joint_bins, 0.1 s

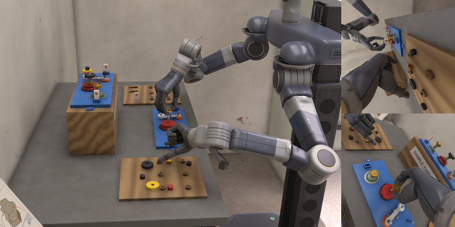R joints 18 64 -62 106 46 -92 34, 460 16 78, 0 0 -100, 82 57 0, 24, tips 15 27 124, 24 66 125, 6 67 125, -10 42 56, -22 42 50. L joints 88 56 -77 98 110 -67 -129, 492 284 49, 82 -21 -53, 25 97 1, 68, tips 15 10 123, 15 -103 125, 6 -43 74, -10 -40 66, -22 -39 59. Torso joints 487. Base. Camera 588 1461 693, -9 -91 -40, -100 9 2

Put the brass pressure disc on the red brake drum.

128 128 128 126 129 128 126 25 128 128 128 128 128 128 128 128 128 128 128 128 128 128 128 128 128 128 128 128 128 128 127 127 127 126 128 129 128 128 128 128 128 128 128 128 128 128 128 128 128 128
